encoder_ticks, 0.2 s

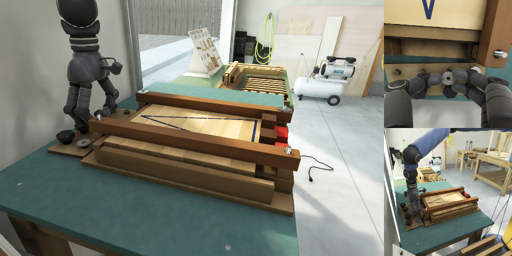R joints 87 7 -118 62 -63 10 43, 914 6 52, 0 1 -100, -26 97 1, 18, tips 0 -22 159, 15 17 160, -15 19 160. Torso joints 852. Base. Camera 416 316 310, 49 -74 -46, -83 -55 1
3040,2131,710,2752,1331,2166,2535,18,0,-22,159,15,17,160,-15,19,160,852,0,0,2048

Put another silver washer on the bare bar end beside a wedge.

3073,2146,715,2806,1314,2166,2563,3,0,-20,158,15,17,159,-15,17,159,851,0,0,2048
